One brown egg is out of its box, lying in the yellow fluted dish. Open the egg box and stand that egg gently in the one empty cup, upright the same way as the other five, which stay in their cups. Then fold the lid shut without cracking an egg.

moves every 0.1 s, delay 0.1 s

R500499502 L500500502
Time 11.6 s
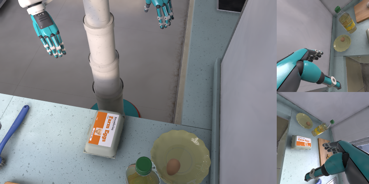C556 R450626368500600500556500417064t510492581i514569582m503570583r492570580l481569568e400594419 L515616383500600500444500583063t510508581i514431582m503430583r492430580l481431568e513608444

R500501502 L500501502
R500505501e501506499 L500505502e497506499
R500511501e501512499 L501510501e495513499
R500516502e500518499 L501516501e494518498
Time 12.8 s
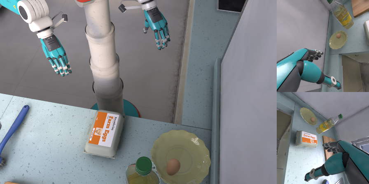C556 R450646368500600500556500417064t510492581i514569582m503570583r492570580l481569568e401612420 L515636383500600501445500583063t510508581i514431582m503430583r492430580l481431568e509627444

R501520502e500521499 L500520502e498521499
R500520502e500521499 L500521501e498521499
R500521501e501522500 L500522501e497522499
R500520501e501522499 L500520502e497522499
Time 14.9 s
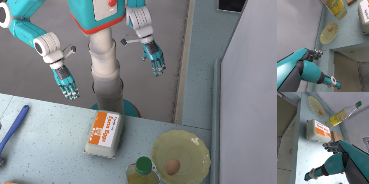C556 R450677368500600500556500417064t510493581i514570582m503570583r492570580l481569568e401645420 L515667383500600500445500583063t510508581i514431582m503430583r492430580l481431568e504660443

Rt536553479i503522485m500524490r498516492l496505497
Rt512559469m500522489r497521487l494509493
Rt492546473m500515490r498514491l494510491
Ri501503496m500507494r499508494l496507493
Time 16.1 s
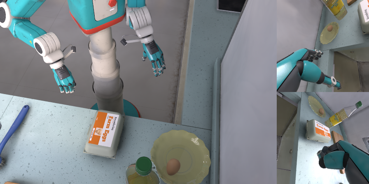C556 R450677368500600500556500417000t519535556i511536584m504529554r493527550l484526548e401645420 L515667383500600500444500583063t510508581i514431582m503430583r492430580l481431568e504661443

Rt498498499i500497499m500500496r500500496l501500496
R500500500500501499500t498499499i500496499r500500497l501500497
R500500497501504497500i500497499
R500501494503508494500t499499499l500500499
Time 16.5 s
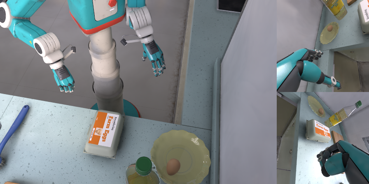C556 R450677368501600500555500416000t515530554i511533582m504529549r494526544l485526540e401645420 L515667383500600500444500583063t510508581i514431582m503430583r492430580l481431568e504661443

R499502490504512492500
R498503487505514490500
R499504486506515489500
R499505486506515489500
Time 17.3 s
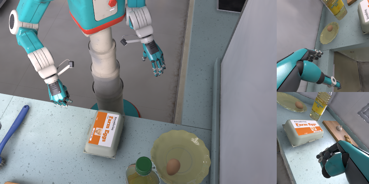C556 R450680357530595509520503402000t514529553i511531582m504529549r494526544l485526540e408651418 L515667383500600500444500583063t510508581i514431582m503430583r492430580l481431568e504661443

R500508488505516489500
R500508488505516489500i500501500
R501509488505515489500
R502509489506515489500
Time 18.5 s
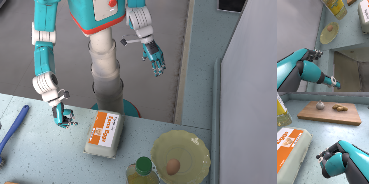C556 R454693343575566492461534414000t514529553i512530582m504529549r494526544l485526540e423659414 L515667383500600500444500583063t510508581i514431582m503430583r492430580l481431568e504661443

R505507500504510493500e504501498
R503503500502506496500e502500498
hold
R501500501
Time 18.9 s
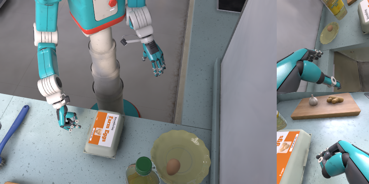C556 R456695342579560485454542422000t514529553i512530582m504529549r494526544l485526540e425660414 L515667383500600500444500583063t510508581i514431582m503430583r492430580l481431568e504660443

R501500502500500500500
R500499501
R501500501
R505504500e500500496
R510508500e501500493
R513508499e504501493
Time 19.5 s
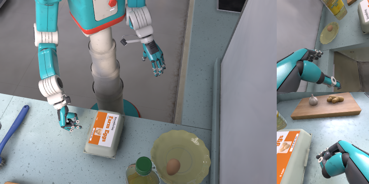C556 R456696342579559485454542422000t514529553i512530582m504529549r494526544l485526540e425660413 L515667383500600500444500583063t510508581i514431582m503430583r492430580l481431568e504661443

R514506499e505502493
R511502499e504501494
R508500500e502500495
R504497501
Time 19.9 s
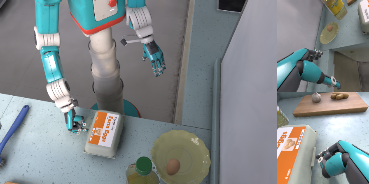C556 R462699341579560485454542422000t514529553i512530582m504529549r494526544l485526540e426660411 L515667383500600500444500583063t510508581i514431582m503430583r492430580l481431568e504661443

R502494501
R502490501
R503487501
R505484500
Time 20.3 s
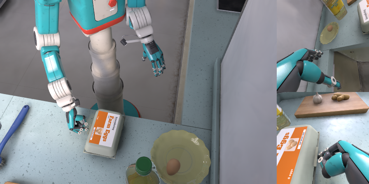C556 R463698341579560485454542422000t514529553i512530582m504529549r494526544l485526540e426660411 L515667383500600500444500583063t510508581i514431582m503430583r492430580l481431568e504661443

R508481499
R512477499
R515474498
R519474497e504500487
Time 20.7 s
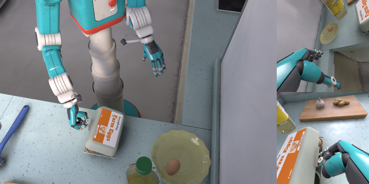C556 R466690340579560485454542422000t514529553i512530582m504529549r494526544l485526540e428660410 L515667383500600500444500583063t510508581i514431582m503430583r492430580l481431568e504661443

R522475497e504499484
R524477497
R526480496
R529484496e516498481
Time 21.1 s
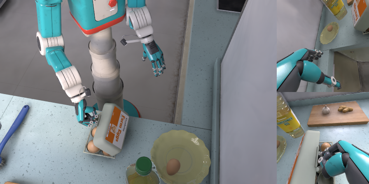C556 R475679338579560485454542422000t514529553i512530582m504529549r494526544l485526540e431660405 L515667383500600500444500583063t510508581i514431582m503430583r492430580l481431568e504661443

R531488496e514497479
R531492495e514495479
R532496495e517494481
R532501495e517493482
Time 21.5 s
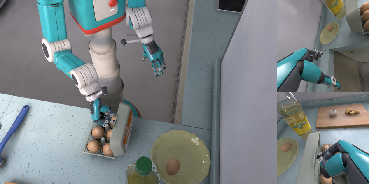C556 R488674336579560485454542422000t514529553i512530582m504529549r494526544l485526540e438659397 L515667383500600500444500583063t510508581i514431582m503430583r492430580l481431568e503661443

R531506496e516493482
R525507497e513493484
R518506498e511494489
R508498499e507497494
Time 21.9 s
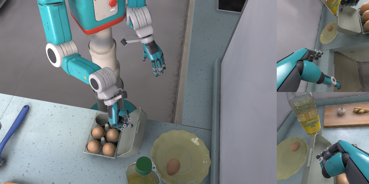C556 R499676333579560485454542422000t514529553i512530582m504529549r494526544l485526540e444657390 L516667383500600500444500583063t510508581i514431582m503430583r492430580l481431568e503661443

R500490501
R496485502
R496485502
R498491502
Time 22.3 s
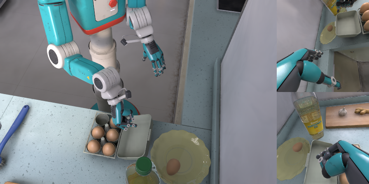C556 R502674333579560485454542422000t514529553i512530582m504529549r494526544l485526540e445656389 L515667383500600500444500583063t510508581i514431582m503430583r492430580l481431568e503661443

hold
hold
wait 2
R499498502
hold
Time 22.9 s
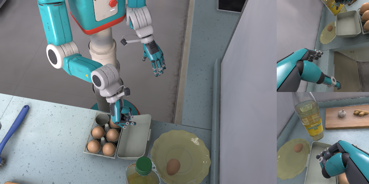C556 R501672333579560485454542422000t514529553i512530582m504529549r494526544l485526540e444656389 L515667383500600500444500583063t510508581i514431582m503430583r492430580l481431568e503661443

R500499502
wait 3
R501498501500499500500
R506496502499496500500
R515492504498491501500
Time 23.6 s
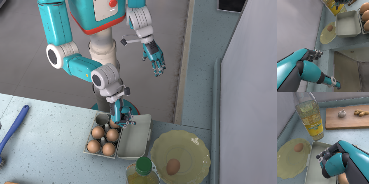C556 R502671333579560486454542421000t514529553i512530582m504529549r494526544l485526540e444656388 L515667383500600500444500583063t510508581i514431582m503430583r492430580l481431568e503661443

R525486506496485502500
R534479507493478503500e513486481
R540474510490473504500e515481476
R542470512488469506500e518476475
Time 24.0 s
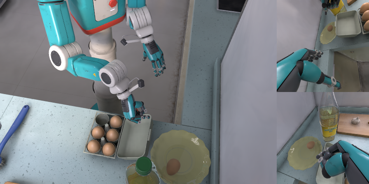C556 R514665335578562502475534409000t514529553i512530582m504529549r494526544l485526540e448653384 L515667383500600500444500583063t510508581i514431582m503430583r492430580l481431568e503661443

R541467514485466508500e520471475
R538464514482465510500e520466475
R532463512479465512500e520461476
R526463508477467513500e518456478
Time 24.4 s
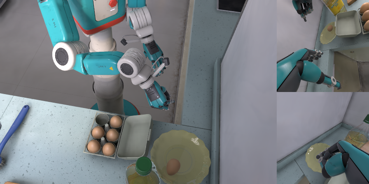C556 R530651341563574521519511403000t514529553i512530582m504529549r494526544l485526540e456641374 L516667383500600500444500583063t510508581i514431582m503430583r492430580l481431568e503661443

R518462503475470514500e515453481
R511461497475473514500e512451485
R504460491475477514500e510453490
R499459487476481513500e507453494
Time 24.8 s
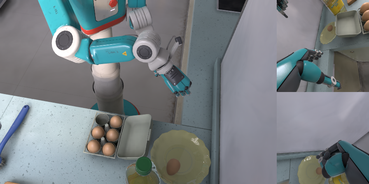C556 R537636340538592513558488420000t514529553i512530582m504529549r494526544l485526540e462622365 L516667383500600500444500583063t510508581i514431582m503430583r492430580l481431568e503661443

R495459486478485511500e504456497
R492460485480489510500e503463500
R491463486483492508500e503467503
R491467488486495506500e501474504
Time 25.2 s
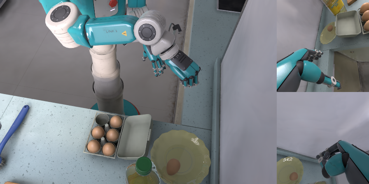C556 R535622334523597492574477437000t514529553i512530582m504529549r494526544l485526540e463604364 L516667383500600500444500583063t510508581i514431582m503430583r492430580l481431568e503661443

R491474491489497504500e500481503
R493483495493498503500e500488503
R496491499
R499497501499500500500
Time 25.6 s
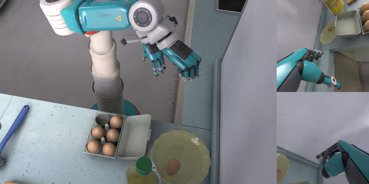C556 R531610328517596477580473446000t514529553i512530582m504529549r494526544l485526540e462595365 L515667383500600500444500583063t510508581i514431582m503430583r492430580l481431568e503661443

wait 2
R499499503
hold
Rt500500505i499507502m500500503
R499500502t499495519i499520504m499503515
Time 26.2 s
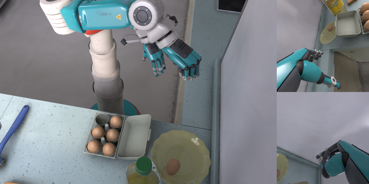C556 R531610328517596477580473446000t514529553i512530582m504529549r494526544l485526540e462595365 L516667383500600500444500583063t510508581i514431582m503430583r492430580l481431568e503661443

Rt497480528i501528503m499515528
Rt496468524i502533499m500536529
Rt497468511i504523497m501537519l501500500
Rt499480501i504513497m501528506
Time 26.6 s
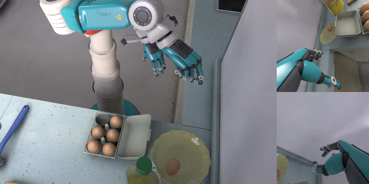C556 R531610328517596477580473446039t511507583i513561584m503550581r494526544l485526540e462595365 L516667383500600500444500583063t510508581i514431582m503430583r492430580l481431568e503661443

Rt500490498
Ri501504499
hold
L500500501
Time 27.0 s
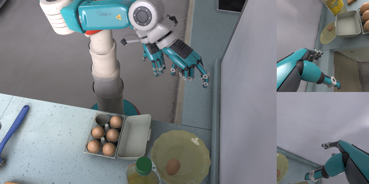C556 R531610328517596477580473446064t510493581i516568583m504570582r494526544l486526540e462595365 L516667383500600500444500583063t510508581i514431582m503430583r492430580l481431568e503661443

R499502502 L500502501e504502499
R499506502e504512500 L500506501e509506499
R499511502e504519499 L500511501e512511499
R499516502e504523499 L500515501e513515498
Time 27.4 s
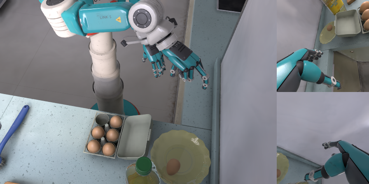C556 R531611328517596477580473446064t510492581i515570582m504570582r494526544l486526540e462597364 L516668383500600500444500583063t510508581i514431582m503430583r492430580l481431568e505662443

R499520502e504526499 L500519502e512519499
R499523502e503529498 L499523502e512521500
R499527502e503531498 L499527501e512521501
R499525502e503529498 L500524501e509521499
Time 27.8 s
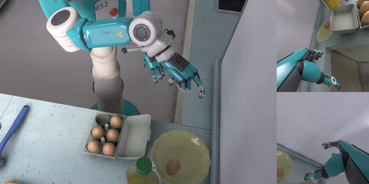C556 R531621328517596477580473446064t510492581i515570582m504570582r494526544l486526540e463608363 L516678383500600500444500583063t510508581i514431582m503430583r492430580l481431568e510669444

R499523502e503527499 L500522501e505521498
R499521502e503526499 L499521501e502521498
R499521502e503525499 L499521501e501521498
R499520502e504524499 L500520502e501521497
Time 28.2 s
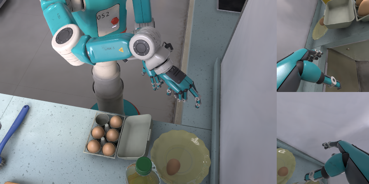C556 R531631328517596477580473446064t510492581i515570582m504570582r494526544l486526540e463619362 L515688383500600500445500583063t510508581i514431582m503430583r492430580l481431568e512678444

R499521502e504525499 L500521501e501522498
R499522502e503526499 L500522501e501522498
R499521502e503525499 L500521501e501522497
R499521502e503525499 L500521501e501522498
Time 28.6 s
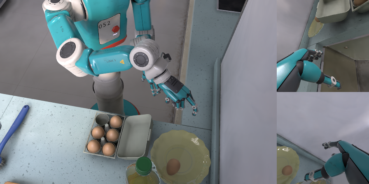C556 R531641328517596477580473446064t510492581i515570582m504570582r494526544l486526540e463630361 L516697383500600500444500583063t510508581i514431582m503430583r492430580l481431568e512688444

R499520502e504524499 L499520501e501521497
R499520502e504523499 L499520501e501521497
R499521502e503524499 L500521501e501522498
R499522501e503525498 L500522501e501522498
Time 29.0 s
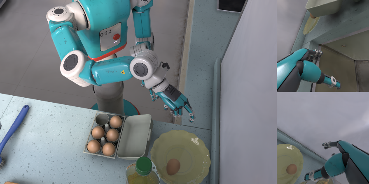C556 R531650328517596477580473446064t510492581i515570582m504570582r494526544l486526540e464640360 L516706383500600500444500583063t510508581i514431582m503430583r492430580l481431568e513697444

R499521501e504525499 L500520502e501522497
R499522502e504526499 L499521501e501522498
R500520502e504524499 L499520501e501521497
R499520502e504524498 L500521501e501521498
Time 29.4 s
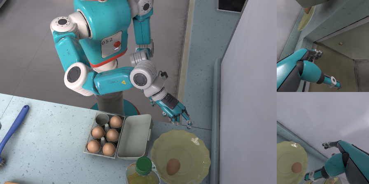C556 R531659328517596477580473446064t510492581i515570582m504570582r494526544l486526540e464651359 L516715383500600500444500583063t510508581i514431582m503430583r492430580l481431568e513707444

R499520502e503524498 L500520501e501521498
R499520502e503524498 L500520501e501521498
R499519501e504523498 L499519501e501521497
R499520501e504525498 L499520501e501522497
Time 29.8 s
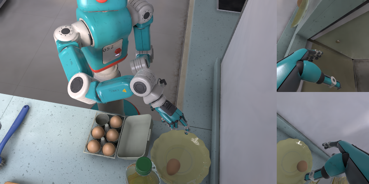C556 R531666328517596477580473446064t510492581i515570582m504570582r494526544l486526540e464661358 L516723383500600500444500583063t510508581i514431582m503430583r492430580l481431568e513715443

R499520502e505526498 L500520501e501522497
R500518502e505524499 L500518501e501522496
R499514502e506521499 L500514501e501521494
R499509502e505516500 L500510501e501515495
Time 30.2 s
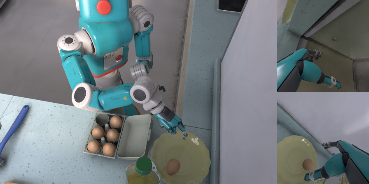C556 R531676328517596477580473446064t510492581i515570582m504570582r494526544l486526540e466672357 L516732383500600500445500583063t510508581i514431582m503430583r492430580l481431568e513725443

R499504502e504509501 L500505501e501508497
Re503504501
hold
hold
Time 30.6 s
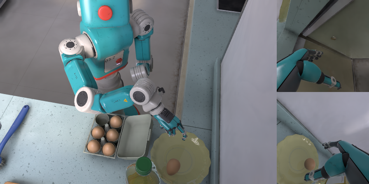C556 R531677329517596477580473446064t510492581i515570582m504570582r494526544l486526540e467677357 L516734383500600500444500583063t510508581i514431582m503430583r492430580l481431568e513729441

R500502498t500504501i500496500m500496500
R500505494t500509502i500497501m500496501
R500509488t500503501i500497500m500497500
R500512482m500499500
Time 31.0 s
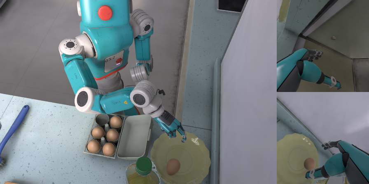C556 R531679326517596477580473446060t510497582i515567583m504566583r494526544l486526540e467677357 L516734383500600500444500583063t510508581i514431582m503430583r492430580l481431568e513729441

R500513479
R500514478
R500514478
R501513480
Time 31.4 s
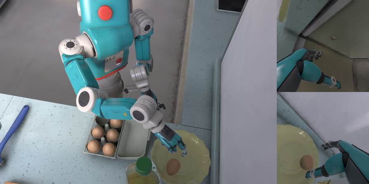C556 R531684318517596477580473446060t510496582i515566582m504566583r494526544l486526540e468677358 L516734383500600500444500583063t510508581i514431582m503430583r492430580l481431568e513729442

R500509486500501500500
R499506492
R499503497
hold
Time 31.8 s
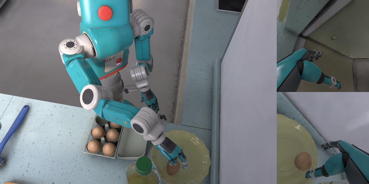C556 R532688311517596477579473445061t510496582i515566582m504566583r494526544l486526540e471676359 L516734383500600500444500583063t510508581i514431582m503430583r492430580l481431568e513729442

R498499502499500500500
hold
hold
R499500503
R499502503
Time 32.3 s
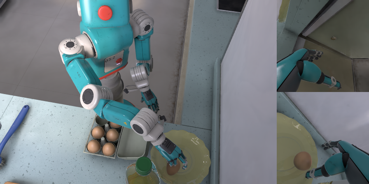C556 R532688310517596477579473445061t510496582i515566582m504566583r494526544l486526540e471675359 L516734383500600500444500583063t510508581i514431582m503430583r492430580l481431568e513729442

R500506502
R500512501500501500500t500503501i500497501m500498501
R500519502t500508501i500495501m500496500r500500498l500500499
R500521502t500502500i500498500m500499500r500501500
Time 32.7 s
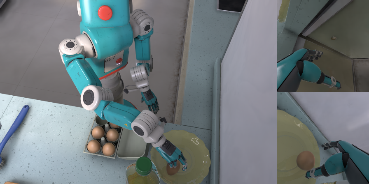C556 R532692310516596476579473445058t510497582i515564583m504565583r494526544l486526540e471677359 L516734383500600500444500583063t510508581i514431582m503430583r492430580l481431568e513729442

R500520501t500506501i500497501m500497500r500500499
R500515501500501500500t500499499i500500499m500499500r500500501
R500509501t500502500i500499500m500497500
R499504502t500504500i500498500m500497500r500500499l500500499
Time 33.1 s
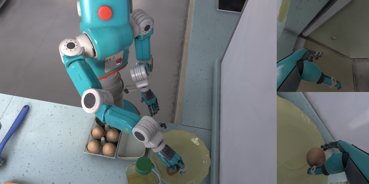C556 R533699310516596476578473444051t510502583i515561583m504562583r494527543l486526539e471681359 L516734383500600500444500583063t510508581i514431582m503430583r492430580l481431568e513729442

Rt499500500i500499500m500499500r499500500l500500501
Rt500498499i500501500m500501500r500500501l500500501
Rr500500501
Rt500501500i500497500m500495500
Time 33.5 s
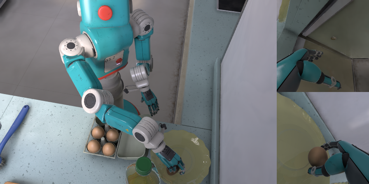C556 R533700310516596477578473444049t510502583i515560583m504561583r493526543l486526539e471682360 L516734383500600500444500583063t510508581i514431582m503430583r492430580l481431568e513729442

Rt500504500m500495500
Rt500505500m500495500
Ri500497500m500495500
Rt500504500i500497500m500495500
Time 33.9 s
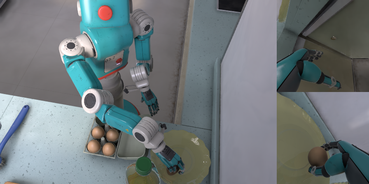C556 R533700310516596477578473444042t510505582i515557583m504556583r494526544l486526539e471682360 L516734383500600500444500583063t510508581i514431582m503430583r492430580l481431568e513729442

Rt500504500i500497500m500495500
Rt500504500i500496500m500495500
Rt500499500i500496500m500500499
Ri500496500
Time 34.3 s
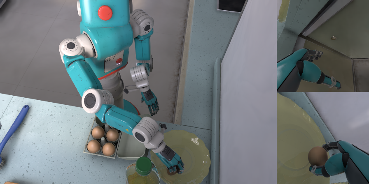C556 R533700310516596477578473444038t510506582i515554583m504553583r494526544l486526539e471682360 L516734383500600500444500583063t510508581i514431582m503430583r492430580l481431568e513729442

Ri500495500
Rt500503500i500499500m500499500
Rt500509500i500498500m500496500r500500499l500500499
Ri500498499r500500498l501500498
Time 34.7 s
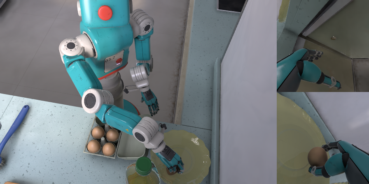C556 R533700310516596476578473444038t510504582i515551583m504553582r494526544l486526539e471682360 L516734383500600500444500583063t510508581i514431582m503430583r492430580l481431568e513729442

Ri500496499
Rm500496499r500500498
Rr500500498l500500498
hold
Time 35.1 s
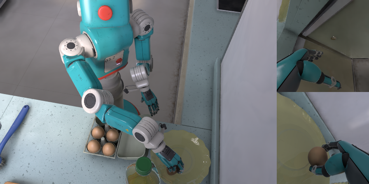C556 R533700310516596477578473444036t510506582i516552583m504552583r494526542l486526538e471682360 L516734383500600500444500583063t510508581i514431582m503430583r492430580l481431568e513729442

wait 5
R498499503t501508499r500501499l500501499
hold
R498499503
hold
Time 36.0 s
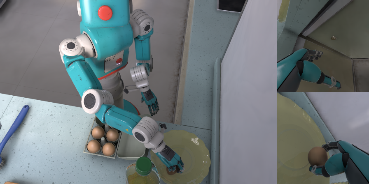C556 R533700310516596476578473444036t510506582i516551583m504552582r494527540l486527535e471682360 L516734383500600500444500583063t510508581i514431582m503430583r492430580l481431568e513729442

hold
R499498504500503500500
R500496506500507500500
R502495510500512500500
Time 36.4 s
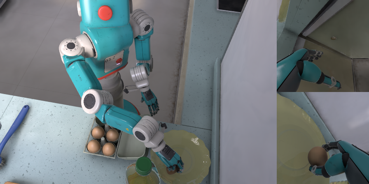C556 R533700310516596476577473443036t511506582i516551583m504552582r494527539l486527535e471682359 L516734383500600500444500583063t510508581i514431582m503430583r492430580l481431568e513729442

R502495512500515500500
R502496513500517500500
R503498513500518500500
R504499513500519500500
